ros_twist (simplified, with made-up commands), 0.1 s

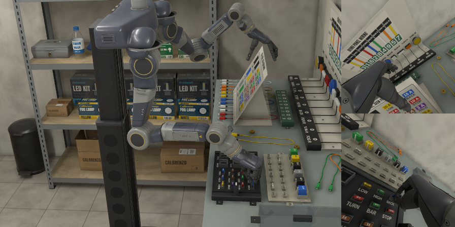R 464 -272 46, 7 0 -100, 99 -10 7, 0, tips 15 40 124, 16 54 125, 6 45 63, -10 43 56, -22 42 51. L 510 302 323, 0 0 -100, -100 0 0, 96, tips 15 12 123, 21 -106 124, 4 -106 125, -13 -107 122, -28 -104 102. Base. Camera 406 -1758 1035, -14 89 -43, 99 13 -5

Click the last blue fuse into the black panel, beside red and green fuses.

right_twist: {linear: {x: 0.002, y: -0.004, z: -0.011}, angular: {x: -0.01, y: 0.01, z: 0.04}}
right_gripper: {position: 0.001}
right_thumb: {thumb_x: 0.000, thumb_y: 0.000, thumb_z: 0.000}
right_index: {index_x: 0.000, index_y: 0.000, index_z: 0.000}
right_middle: {middle_x: 0.000, middle_y: 0.000, middle_z: 0.000}
right_ring: {ring_x: 0.000, ring_y: 0.000, ring_z: 0.000}
right_little: {little_x: 0.000, little_y: 0.000, little_z: 0.000}
left_twist: {linear: {x: 0.000, y: 0.000, z: 0.000}, angular: {x: 0.00, y: 0.00, z: 0.00}}
left_gripper: {position: 0.096}
left_thumb: {thumb_x: 0.000, thumb_y: 0.000, thumb_z: 0.000}
left_index: {index_x: 0.000, index_y: 0.000, index_z: 0.000}
left_middle: {middle_x: 0.000, middle_y: 0.000, middle_z: 0.000}
left_ring: {ring_x: 0.000, ring_y: 0.000, ring_z: 0.000}
left_little: {little_x: 0.000, little_y: 0.000, little_z: 0.000}
cmd_vel: {linear: {x: 0.000, y: 0.000}, angular: {z: 0.00}}
